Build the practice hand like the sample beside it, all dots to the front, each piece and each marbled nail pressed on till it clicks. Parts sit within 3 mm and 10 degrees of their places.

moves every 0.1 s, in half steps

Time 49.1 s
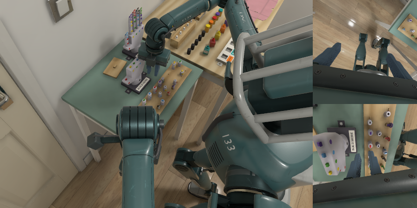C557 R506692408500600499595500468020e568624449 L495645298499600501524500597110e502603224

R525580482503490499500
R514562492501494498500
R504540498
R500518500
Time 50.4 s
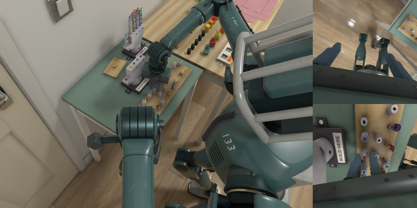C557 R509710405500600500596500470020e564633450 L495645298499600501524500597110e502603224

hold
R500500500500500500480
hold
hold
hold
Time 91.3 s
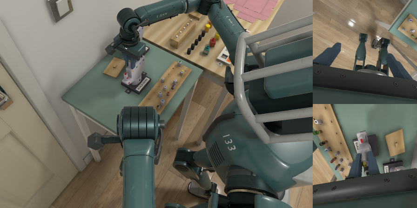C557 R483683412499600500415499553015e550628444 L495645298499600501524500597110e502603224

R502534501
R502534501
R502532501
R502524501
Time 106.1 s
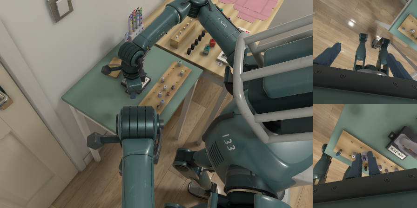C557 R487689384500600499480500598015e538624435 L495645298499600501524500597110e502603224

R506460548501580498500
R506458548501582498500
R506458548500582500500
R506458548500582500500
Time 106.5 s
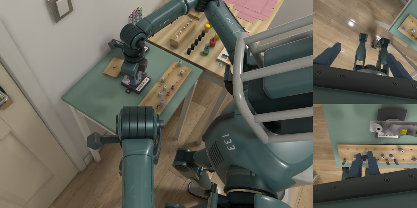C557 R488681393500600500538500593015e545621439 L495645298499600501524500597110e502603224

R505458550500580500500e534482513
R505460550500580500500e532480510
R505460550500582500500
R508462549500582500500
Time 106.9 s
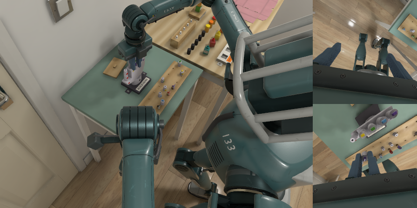C557 R489672403500600499583501556015e552618442 L495645298499600500524500597110e502603224

R507462551501580498500
R506462552501580498500
R506464552500580500500
R508466553502582501500e527488505
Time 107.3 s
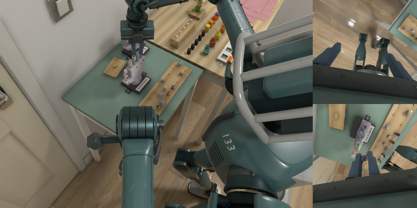C557 R491665414500600499600500502015e558617444 L495645298499600501524500597110e502603224

R508470556502580501500e526488504
R508476556500576500500
R506496552500562500500
R506514545500546500500
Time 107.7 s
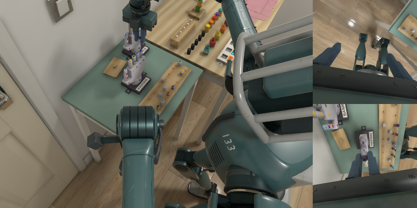C557 R492662425500600500589500454015e563616445 L495645298499600501524500597110e502603224

R504532528500526500500
R503540511500510500500
R500530500
hold
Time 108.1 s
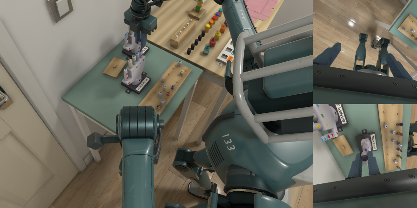C557 R492668428500600500585500447015e564619446 L495645298499600501524500597110e502603224

hold
R500500500
hold
R500500500500490500500
R501500498500480500500
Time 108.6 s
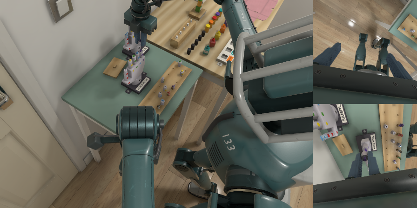C557 R492668428500600500587500451015e564619446 L495645298499600500524500597110e502603224

R502500497500472500500
R502500497501468498500
R501500498501466498500
R499500497500466500500
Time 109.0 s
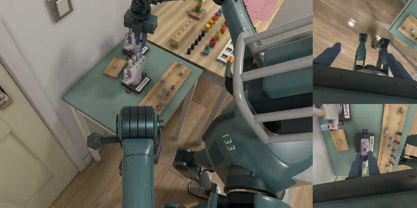C557 R493668427501600500596500472015e564619447 L495645298499600501524500597110e502603224

R501500498500470500500
R501500498500476500500
R501500498e503494499
R501500498500496500500
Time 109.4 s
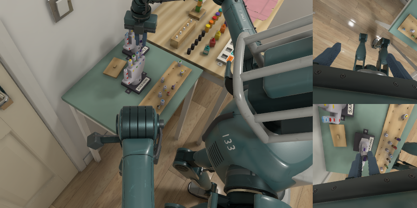C557 R493668427500600500599500486015e564620447 L495645298499600500524500597110e502603224

hold
hold
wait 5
R500512500
R501522498500502500500
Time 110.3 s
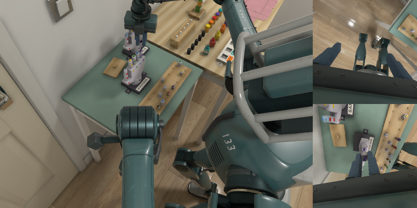C557 R493668427500600500599500486015e564619447 L495645298499600501524500597110e502603224

R501528498
R500526500
R502520501
R500514500
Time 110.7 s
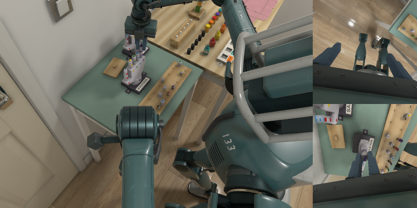C557 R493674426501600500599499485015e564621447 L495645298499600501524500597110e502603224

R500512500
R500514500
R500522500
R500530500
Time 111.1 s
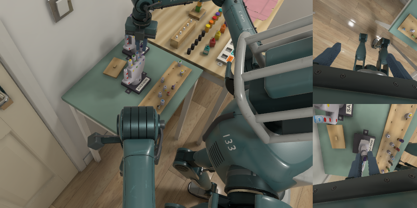C557 R493674426499600500599501485015e565622447 L495645298499600501524500597110e502603224

R500538500
R500544500
hold
hold
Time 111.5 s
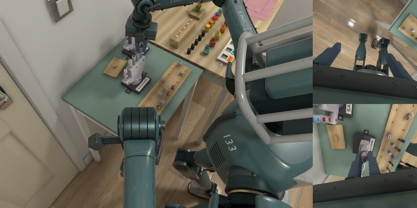C557 R493676426499600501599501485016e565622448 L495645298499600501524500597110e502603224

R502522501
R502510501
R499500502
R499494502
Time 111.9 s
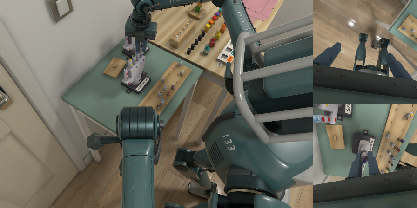C557 R493676426500600500599500485015e564622448 L495645298499600501524500597110e502603224

R500492500
hold
hold
hold
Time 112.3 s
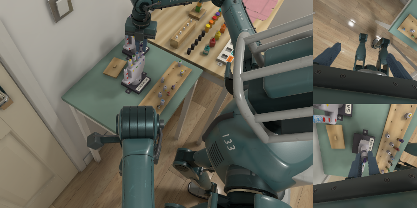C557 R493675426500600500599500485015e564622447 L495645298499600501524500597110e502603224

R500488500
R500478500
R500468500
R500466500
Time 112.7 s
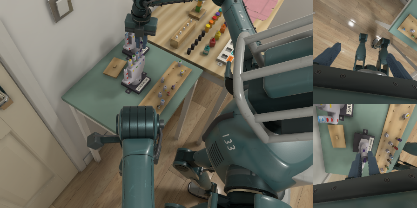C557 R493670426500600500599500485015e564621447 L495645298499600500524500597110e502603224

R500476500
hold
hold
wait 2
R499514502500502500500
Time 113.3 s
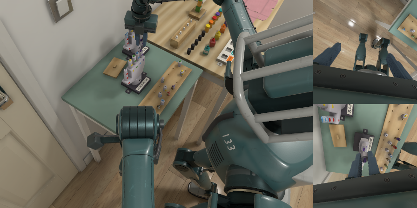C557 R493668426500600500599500485015e564620447 L495645298499600500524500597110e502603224

R501526503500504500500e502502501
R501534503
R500530500
R500524500
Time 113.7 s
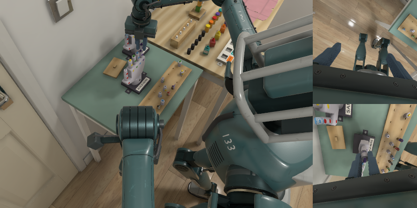C557 R493674427500600500599500483015e565621447 L495645298499600501524500597110e502603224

R500516500
R500512500
R500514500
R500520500
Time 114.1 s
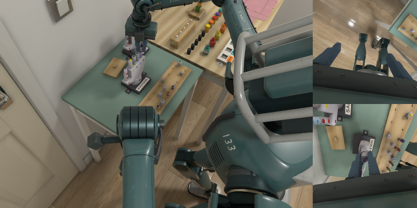C557 R493676427500600500599500483015e565622448 L495645298499600501524500597110e502603224

R500530500500500500500
R500538500
R502546501
hold
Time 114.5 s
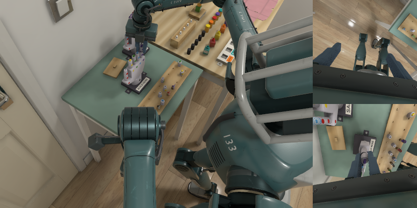C557 R493677427498600501599502483016e565623448 L495645298499600501524500597110e502603224

hold
R502522501
R500510500
R500498500
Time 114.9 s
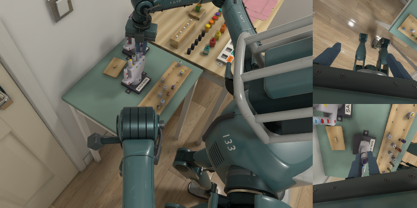C557 R493677427500600500599500483015e565623448 L495645298499600501524500597110e502603224

R500490500
R500488500
hold
hold
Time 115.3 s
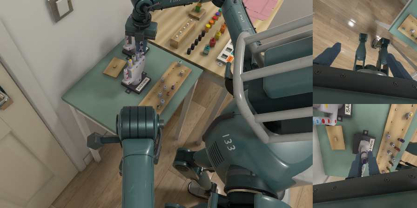C557 R493676427500600500599500483015e565622448 L495645298499600501524500597110e502603224

hold
R500490500
R500478500
R500468500
R500466500
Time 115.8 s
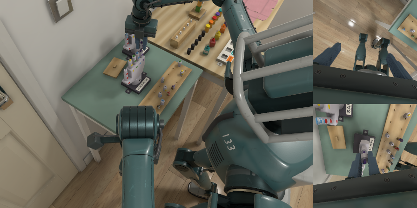C557 R493672427500600500599500483015e565621447 L495645298499600500524500597110e502603224

R500478500
hold
hold
R498514499
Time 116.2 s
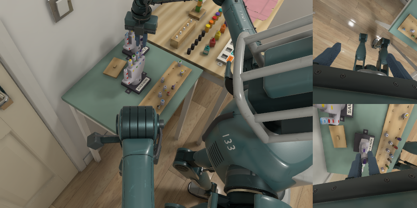C557 R493669427500600500599500483015e565620447 L495645298499600500524500597110e502603224

R498528496500498500500
R498536496e497506501
R498534499e500502500
R500524500
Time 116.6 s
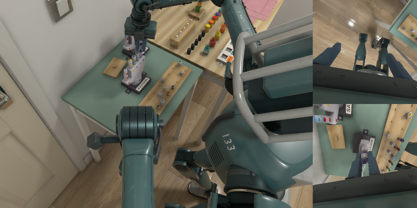C557 R493675426500600500599500484015e564621447 L495645298499600501524500597110e502603224

R500516500
R500514500
R500516500
R500522500
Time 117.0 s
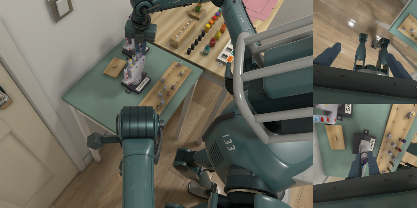C557 R493678426500600500599501484015e564622447 L495645298499600501524500597110e502603224

R500532500
R502542501
R502548501
R502550501
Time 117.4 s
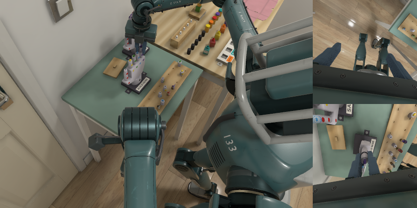C557 R493678426498600502599502484015e564622448 L496645298499600501524500597110e502603224

R502548501
R502536501496500495500
R502522501
R500512500
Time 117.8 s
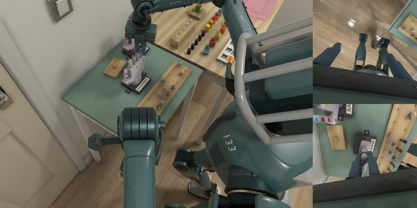C557 R493678426499600501599501484015e564623448 L495645298499600501524500597110e502603224

R500504500
R500502500
hold
hold
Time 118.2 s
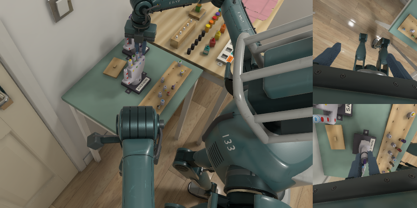C557 R493678426500600500599500484015e564623447 L495645298499600501524500597110e502603224

R500492500
R500480500
R500466500
R500464500
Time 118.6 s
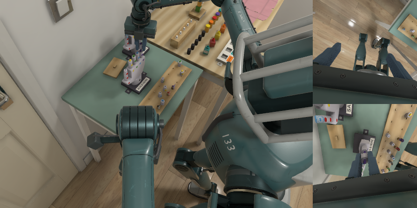C557 R493673426500600500599500484015e564621447 L495645298499600501524500597110e502603224

R500476500
hold
hold
hold
R500512500
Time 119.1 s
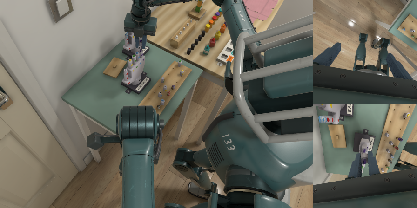C557 R493671426500600500599500484015e564621447 L495645298499600500524500597110e502603224

R500522500500502500500
R500528500
R500528500
R500522500
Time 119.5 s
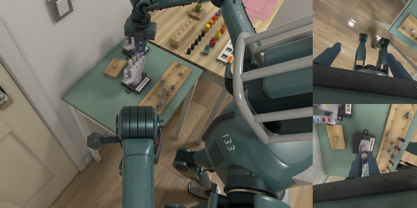C557 R493676426500600500599500483015e564622447 L495645298499600500524500597110e502603224

R500514500
R500512500
R500514500
R500522500
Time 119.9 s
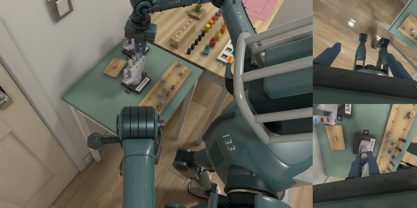C557 R493678426500600500599501483015e564623448 L495645298499600501524500597110e502603224

R500532500e500500500
R501542498e499506502
R501550498e496512502
hold
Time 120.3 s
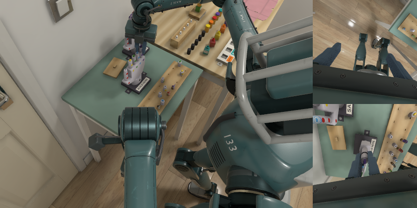C557 R493678426498600502599502483015e564622448 L496645298499600501524500597110e502603224

hold
R502536501
R503524499
R501514498
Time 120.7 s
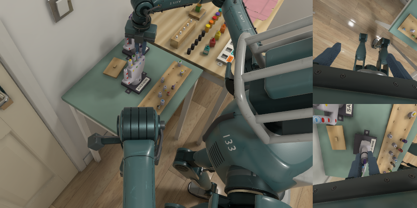C557 R493678426499600501599502483015e564622448 L495645298499600501524500597110e502603224

R501506498
R501504498
hold
hold
R500494500
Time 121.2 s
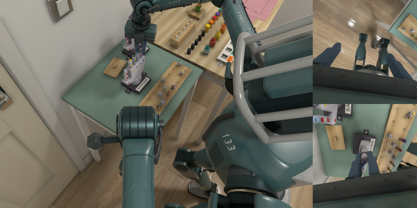C557 R493678426500600500599500483015e564622448 L495645298499600501524500597110e502603224

R500482500
R500468500
R500464500
R500474500
